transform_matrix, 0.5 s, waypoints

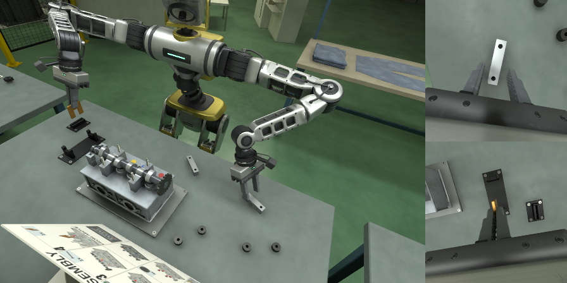R 384 -259 195, 29 -1 -96, -1 -100 0, 4. L 309 419 50, 15 38 -91, 92 -38 -1, 41. Base. Camera 788 447 681, -68 -27 -68, -44 89 9
right matrix: 0.958 -0.010 0.287 0.384 -0.008 -1.000 -0.007 -0.259 0.287 0.004 -0.958 0.195; gripper: 0.004
left matrix: 0.352 0.924 0.151 0.309 0.843 -0.383 0.379 0.419 0.408 -0.006 -0.913 0.050; gripper: 0.041
base: 0.000 0.000 0.000

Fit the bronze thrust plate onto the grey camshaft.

right matrix: 0.957 -0.010 0.291 0.462 -0.009 -1.000 -0.003 -0.099 0.291 0.000 -0.957 0.239; gripper: 0.000
left matrix: 0.352 0.924 0.151 0.309 0.843 -0.383 0.378 0.419 0.407 -0.006 -0.914 0.049
